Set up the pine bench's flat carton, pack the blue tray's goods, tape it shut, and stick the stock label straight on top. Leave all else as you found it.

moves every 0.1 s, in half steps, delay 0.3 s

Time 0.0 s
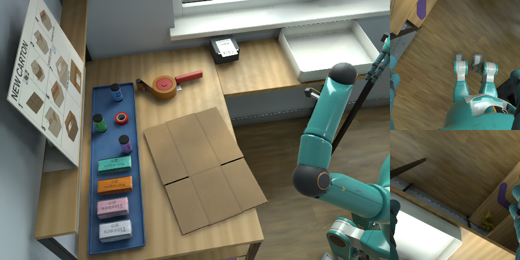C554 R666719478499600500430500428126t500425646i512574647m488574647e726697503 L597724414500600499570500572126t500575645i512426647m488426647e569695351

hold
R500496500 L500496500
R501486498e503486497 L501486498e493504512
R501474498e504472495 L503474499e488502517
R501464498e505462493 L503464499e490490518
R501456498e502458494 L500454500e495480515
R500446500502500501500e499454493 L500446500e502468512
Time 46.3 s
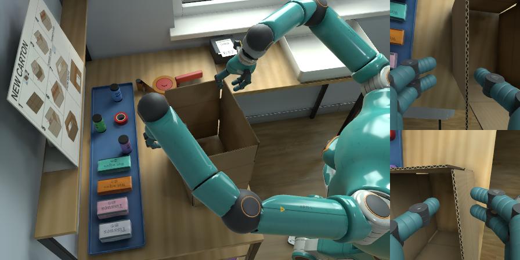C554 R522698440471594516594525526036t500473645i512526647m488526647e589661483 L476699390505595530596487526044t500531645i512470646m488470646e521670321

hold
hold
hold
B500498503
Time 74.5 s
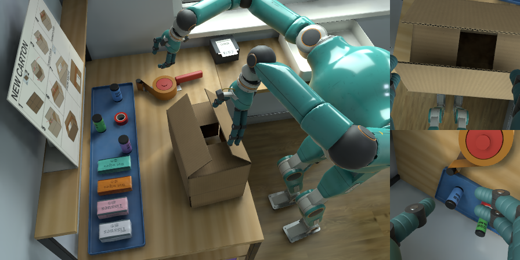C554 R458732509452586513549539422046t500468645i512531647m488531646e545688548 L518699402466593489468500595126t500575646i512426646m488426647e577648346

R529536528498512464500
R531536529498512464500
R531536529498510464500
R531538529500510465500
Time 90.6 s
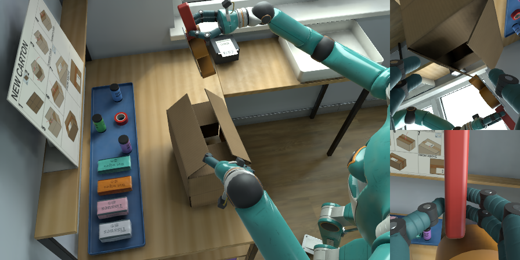C554 R492671475402508482481492598016t500483645i512517646m488515646e611708489 L516696366492571570407469521080t500549646i512452647m488452647e561668263

R487508510469498506500 L494510534512474477500
R487506510469498506500e495516491 L494508534510474476500
R489504510469498506500 L496506535510474476500
R488506512469498506500 L494508534510474478500
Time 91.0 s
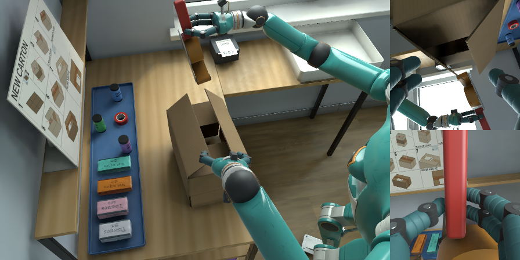C554 R488672477402500480480514597016t500483645i512517646m488516646e608713486 L514697373490567574401485500080t500549646i512452647m488452647e559668266

R487506510469496506500 L493510536510474478500
R490504509471496507500 L495506533511476479500
R493504506481498503500 L498504521508484486500
hold
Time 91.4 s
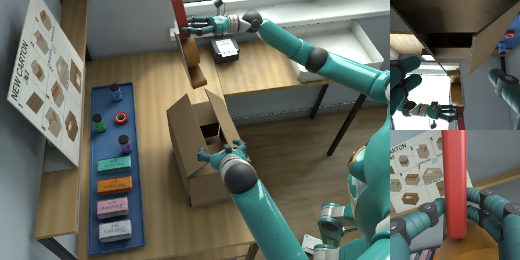C554 R486673479403491479477533591016t500483645i512517647m488516646e607716484 L513699380487564576402501482080t500549646i512452647m488452647e557667269

hold
hold
R498526514487502499500 L500536500
R497552531476502496500 L502572501497502501500
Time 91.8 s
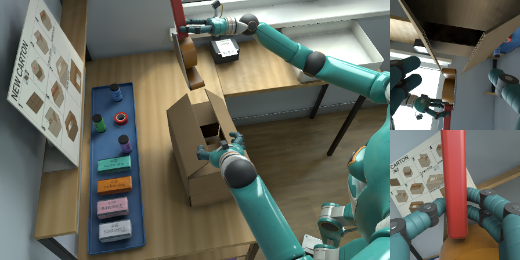C554 R485674481403487479475543587016t500484644i512517647m488516646e605718482 L512700383485562577404510473080t500549646i512452647m488452647e555667272

R494568539470502494500 L502588501
R496560535471502496500m500479491 L502582501
R497556527472502494500 L503576499e492516503
R495544522476502494500 L501564498
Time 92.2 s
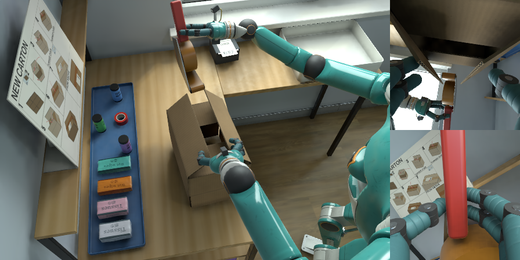C554 R484683486403487482477555580016t500484644i512517647m488517646e606723481 L512711384485563577404510474081t500549646i512451647m488452647e554670271

R495524511486500496500 L501544498t500500499i500502500
R497508503
hold
Lt500502500
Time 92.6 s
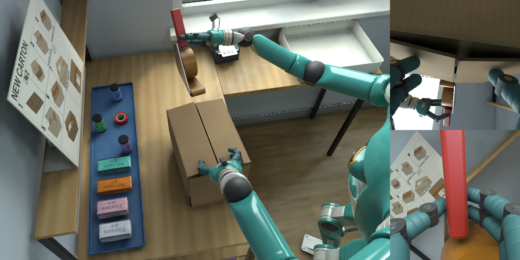C554 R483694491402487485480568570016t500484644i512517647m488517646e607728479 L512722384485562577404509474078t500548646i512453646m488452647e553673272

R499502502496500498500 Lt500502500
R495524507486502496500
R493552512475502493500 Li500499501
R490566513468502493500 Lt500503501
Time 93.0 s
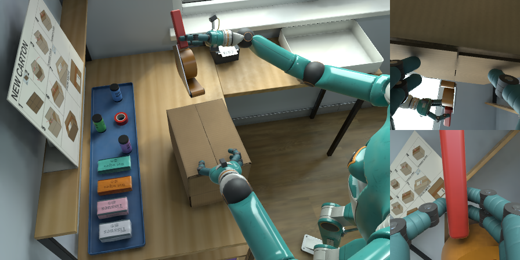C554 R483694491402487485480568570016t500484644i512517647m488517646e607728479 L512722384485562577404509474079t500548645i512453646m488452647e552673272

R490566513468502493500
R490564513468502493500t500523489i500478491m500478490
R490566513468502493500
R490566513469502491500 Lt500504500i500498501
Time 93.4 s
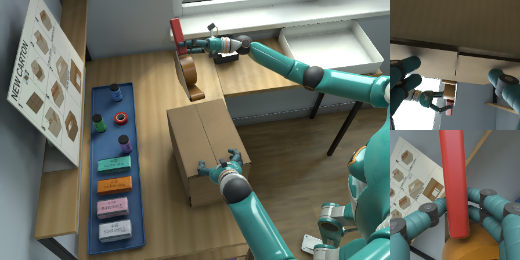C554 R482705493401489488484581557016t500484644i512517647m488517646e607732477 L512722384485562577404509474079t500548645i512453646m488452647e552673272

R489566515469502491500
R490564513468502493500
R490566513468502493500
R489566515469502491500 Lt500504499i500497500
